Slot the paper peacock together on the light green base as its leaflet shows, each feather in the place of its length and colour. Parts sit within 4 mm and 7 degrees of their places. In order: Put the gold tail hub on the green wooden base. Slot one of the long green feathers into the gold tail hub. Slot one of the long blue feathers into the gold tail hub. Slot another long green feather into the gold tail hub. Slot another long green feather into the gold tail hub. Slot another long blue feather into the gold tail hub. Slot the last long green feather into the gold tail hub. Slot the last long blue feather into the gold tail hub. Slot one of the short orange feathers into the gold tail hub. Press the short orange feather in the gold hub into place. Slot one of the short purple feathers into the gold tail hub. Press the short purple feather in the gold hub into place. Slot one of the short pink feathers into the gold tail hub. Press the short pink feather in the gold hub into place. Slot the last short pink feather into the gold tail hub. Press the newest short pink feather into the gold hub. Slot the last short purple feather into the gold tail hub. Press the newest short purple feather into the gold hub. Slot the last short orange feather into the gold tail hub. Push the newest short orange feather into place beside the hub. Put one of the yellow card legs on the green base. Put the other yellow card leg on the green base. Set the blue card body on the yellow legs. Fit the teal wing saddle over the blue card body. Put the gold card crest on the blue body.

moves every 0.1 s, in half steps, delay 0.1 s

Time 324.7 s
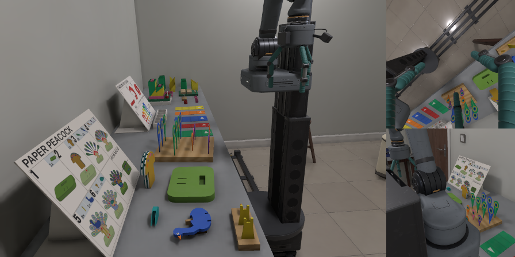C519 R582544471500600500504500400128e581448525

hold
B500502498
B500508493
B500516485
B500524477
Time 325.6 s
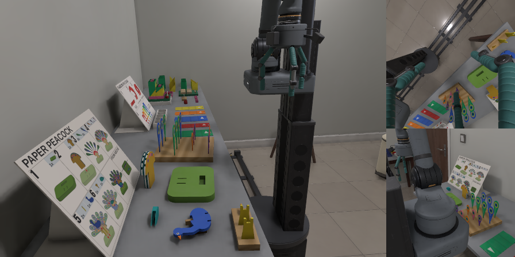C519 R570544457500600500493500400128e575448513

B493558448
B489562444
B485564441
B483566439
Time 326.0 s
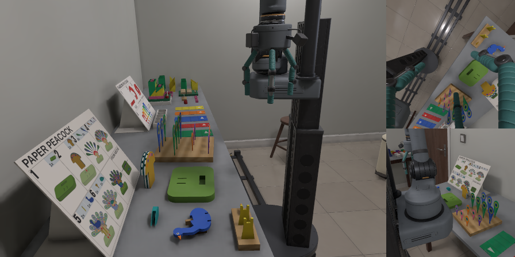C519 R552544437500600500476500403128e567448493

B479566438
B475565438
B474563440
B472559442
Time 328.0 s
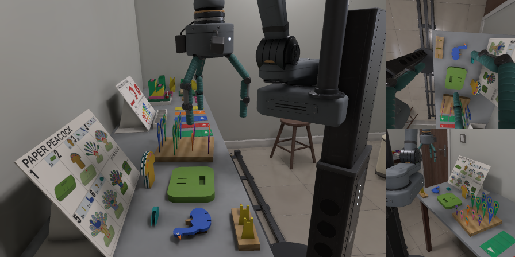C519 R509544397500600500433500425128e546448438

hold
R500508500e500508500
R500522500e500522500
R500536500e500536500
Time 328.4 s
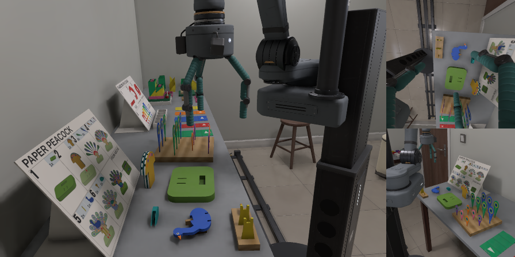C519 R509546397500600500433500425128e546449438

R500548500e499542498
R500554500e497544497
R500546500e497542499
R500540500e500540500
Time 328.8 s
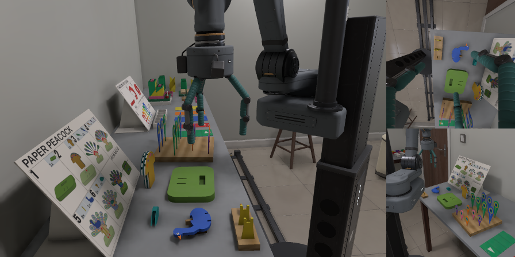C519 R509556397500600500434500425128e546457437

R500536500e501540502
R500540500e501540502
R500540500e500540500
R500536500e503540501
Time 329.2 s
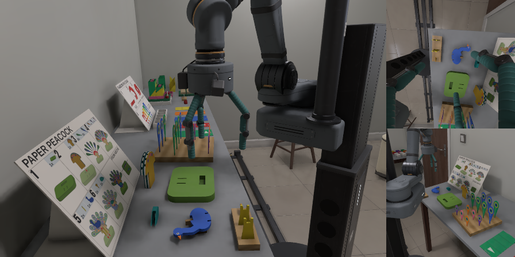C519 R509565397500600500433500425128e546466437

R500524500e503536503
Re503520503
hold
hold
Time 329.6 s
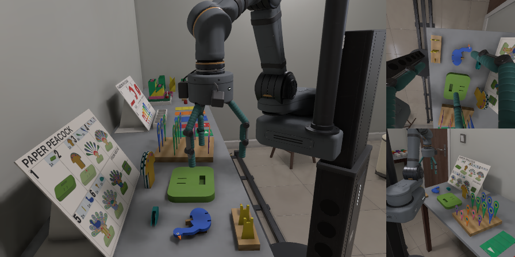C519 R509569397500600500433500425128e546473438

hold
hold
R483506518500508500465
R464510540500520500460
R446516563500530500460
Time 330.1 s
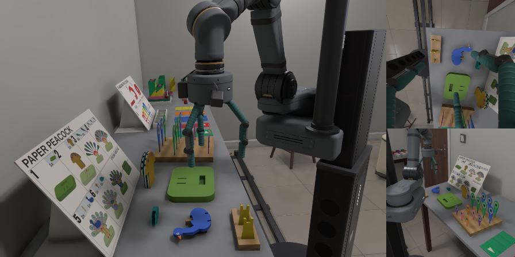C519 R508569399500600500432500427128e546473438

R432518578500536500460
R424520587500540500460
R422520587500542500460
R423520589500544500460
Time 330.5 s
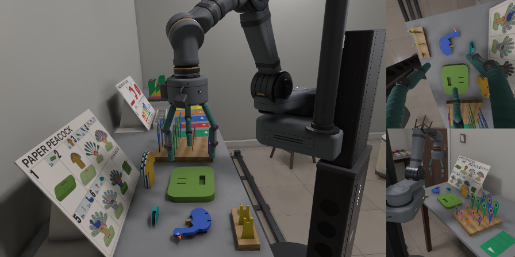C519 R494573415500600500415500447100e538474445

R421520590501544502460
R423520589501542502500
R422520587501542502500
R428518583501540502500
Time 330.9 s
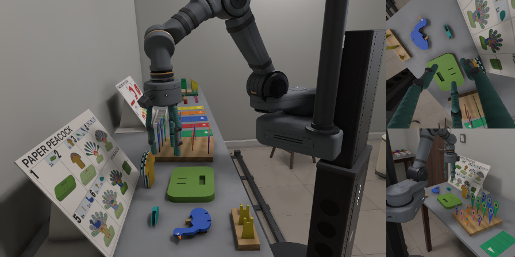C519 R477578434501600500402501478064e526478453

R434516577501536502500
R446514561501530502500
R457510545501522502500
R475506527501512502500
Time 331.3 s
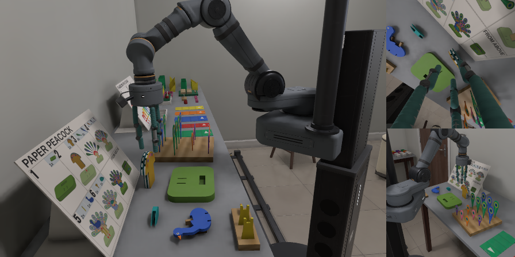C519 R463581451501600500400501505051e515483461

R489502512501506502500
R497500503
hold
R500500500
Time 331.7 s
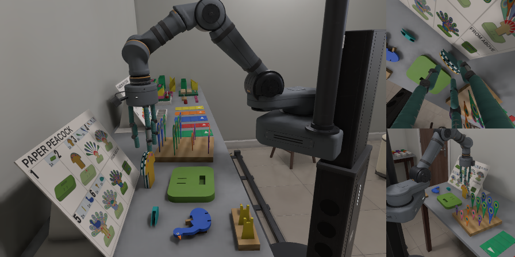C519 R459582455500600500401500512051e513485463

hold
hold
R503524501501500497497
R503548501501500497496
R500554500
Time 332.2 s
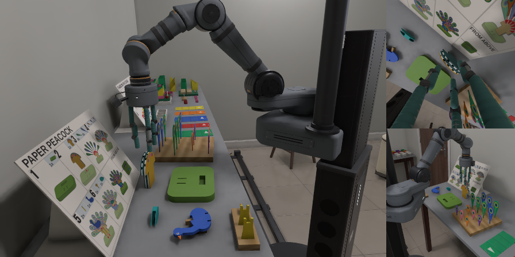C519 R459584455500600500401500512051e512485463

R500546500
R500524500
R502508499
hold
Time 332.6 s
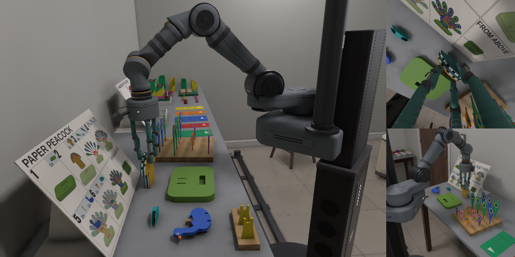C519 R459594455501600501401501512047e508489462

R500500500500500500496
hold
hold
hold
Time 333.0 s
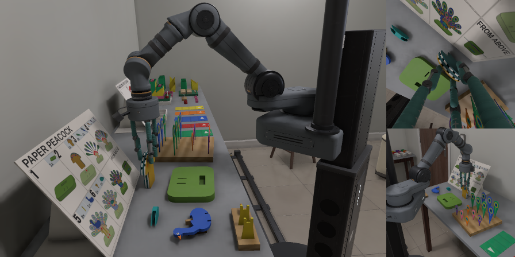C519 R459594455501600501401501512043e508489462

R500498500501500502482
hold
R500500500500500500500
hold
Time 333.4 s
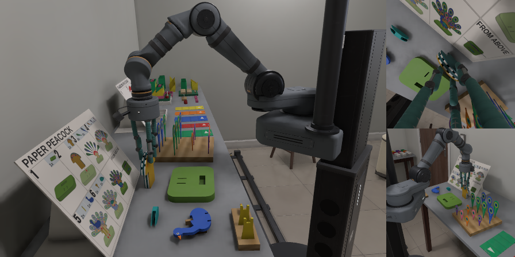C519 R460593455500600501401500512031e509488462

hold
hold
R500502500500500500494
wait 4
R502478499500496500500
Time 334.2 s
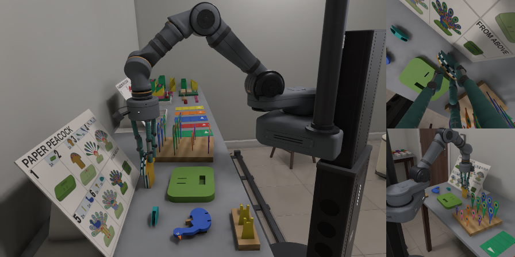C519 R459593455500600501401500512030e509488462

R506456498500488500500
R516450499499468498500
R525460499499448498500
R529470497499438498500
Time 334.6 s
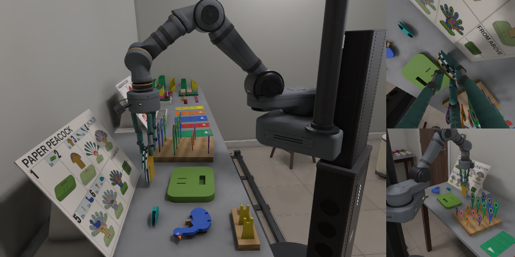C519 R461586455500600501400500500030e513485463

R530476495499436498500
R530482495500436500500
R530488497500434500500
R530494497499434498500
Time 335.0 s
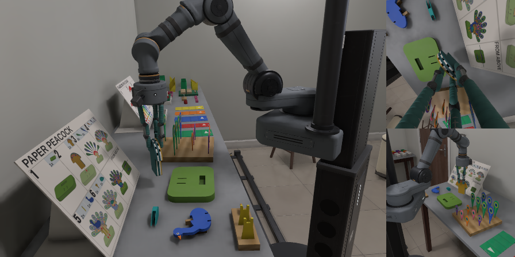C519 R467581454500600501411500453030e519480464

R530496497499434498500
R530498495499436498500
R530498495499436498500
R530498497499436498500
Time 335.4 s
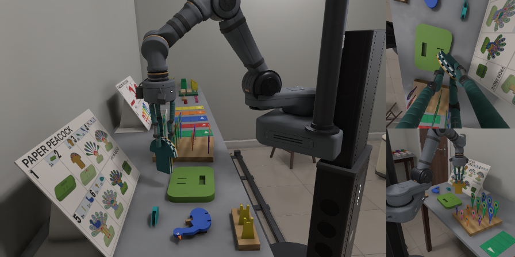C519 R474580453500600501445501417030e524477466

R530498497500434500500
R530498497500434500500
R530498497499436498500
R530498497499436498500
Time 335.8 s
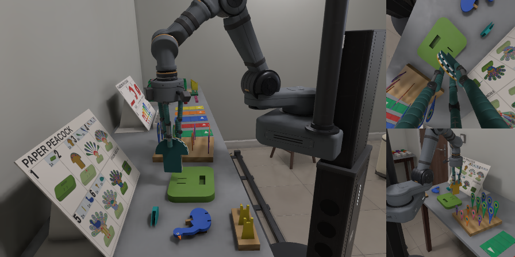C519 R481579452499600501492501400030e529475468

R529498497499436498500
R528496495499436498500
R530498495499434498500
R530498497500436500500
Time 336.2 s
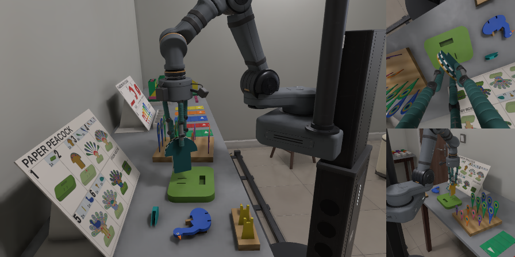C519 R487579451500600500540500408030e533473470

R530498497500436500500
R530496497499436498500
R530496497499434498500
R529494497499434498500
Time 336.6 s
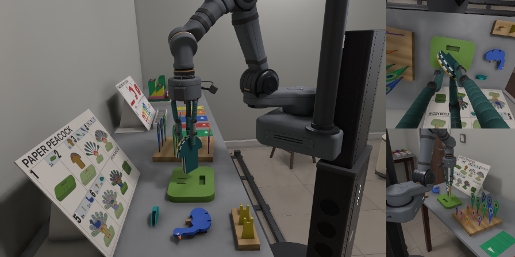C519 R494578450500600500579500438030e538471472

R530496497499436498500
R526502496500444500500
R522510497500454500500
R514522498499472498500
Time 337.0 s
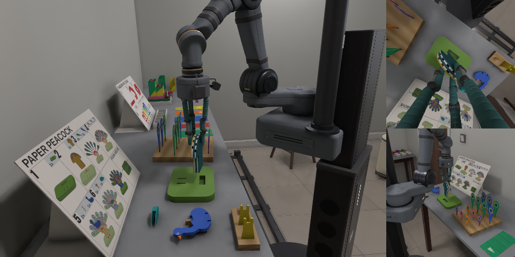C519 R500578450500600500598500481030e542470474

R506532498499488498500
R500528500
R500516500
R500508500
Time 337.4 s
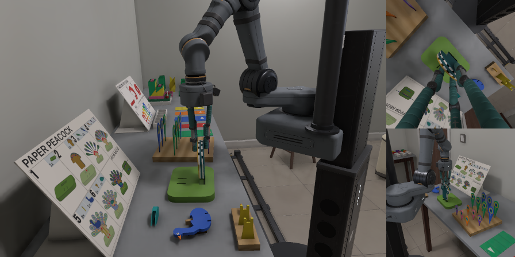C519 R502583449501600500600499495030e540471473

R500506500
hold
hold
hold
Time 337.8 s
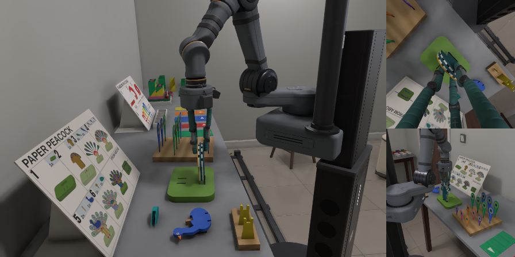C519 R502585449501600500600499495030e539472473

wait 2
R510504499501500510500e524490495
R518508498500500521500
R522508497501500523500
R518508498501500516500
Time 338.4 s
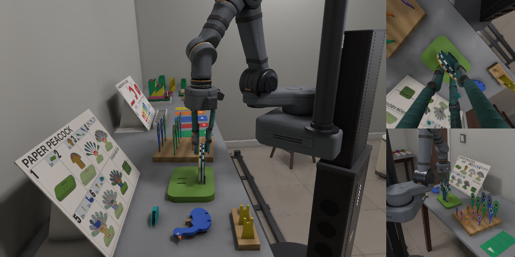C519 R504586449493600500600507495030e544470472

R508510498500500508500
R502508499e494502502
R503506501e492502507
R503502501499500498500e495502506
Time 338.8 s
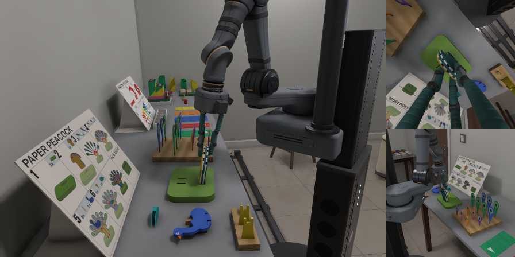C519 R506588449485599501599515495030e547469472

R496504499500500494500e482506502
R489506499500500487500
R490506501499500490500
R496502501
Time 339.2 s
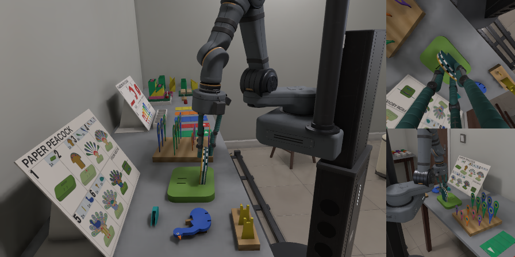C519 R505589449490599501599510495030e543470472

hold
hold
R494506500501500496500
R490510501499500490500
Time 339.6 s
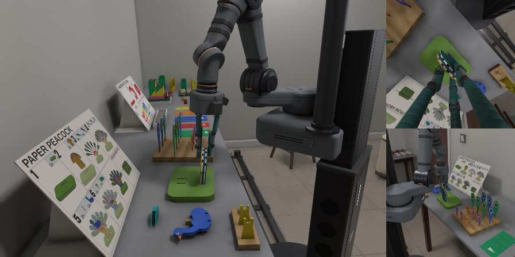C519 R505589449491600500599509495030e542471472

R488512502498500488500
R488510502498500488500
R492506500
hold
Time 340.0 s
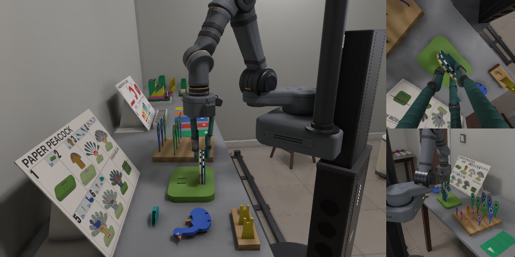C519 R503591449500600500600500495030e535473471

hold
hold
R499500498500502500500
R499500498500506500500
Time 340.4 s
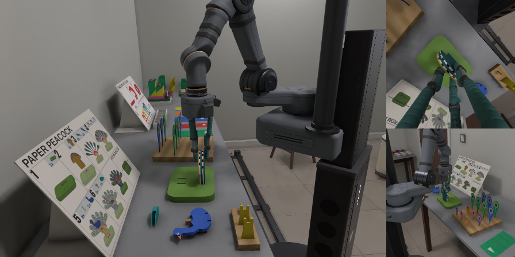C519 R502592449500600500600500495030e534473471

R499500496500512500500
R499500496501518502500
R498500494500526500500
R500500494499532498500
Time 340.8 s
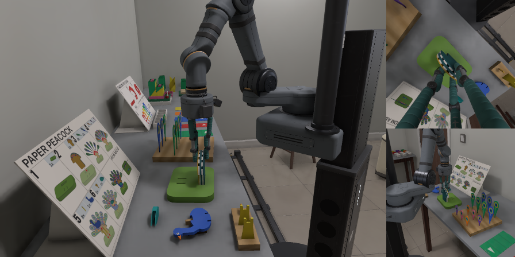C519 R502592448500600500599500486030e534473470

R498500492500538500500
R497500490500542500500
R495500489500548500500
R493500490500552500500
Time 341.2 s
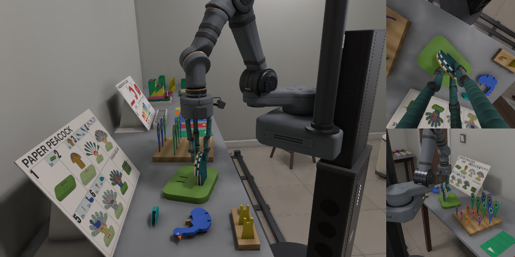C519 R502592447500600500593500463031e534474468

R491500490500558500504
R491500490500562500500
R491500490500564500500
R487500492500566500500
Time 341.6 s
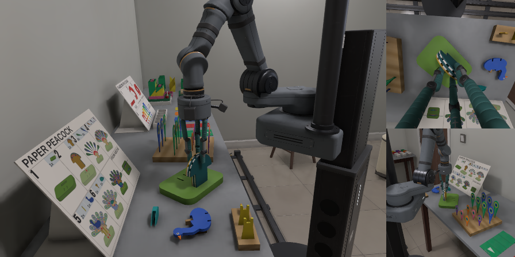C519 R500592444501600500571499430031e533474466

R486498494501568502500
R484498495501570502500
R484498497500572500500
R482500497500572500500
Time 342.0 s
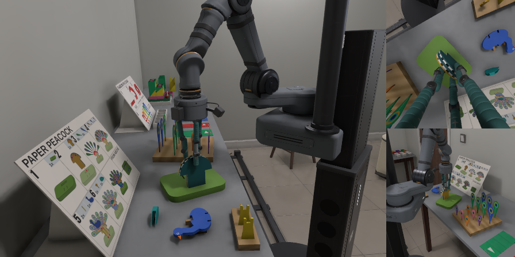C519 R497592443500600500529500404031e531474464

R482500502501572502500
R482500503501574502500
R485500505500572500500
R485500507500572500500
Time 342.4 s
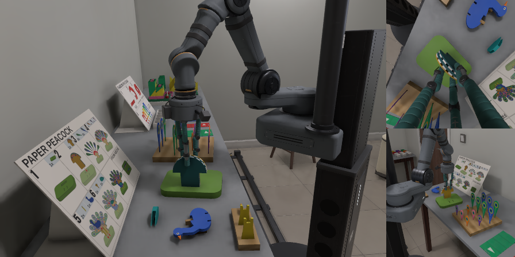C519 R493592443500600499476499403031e529475462

R486500509500570500500
R488498510500566500500
R489498512500564500500
R492498513500562500500
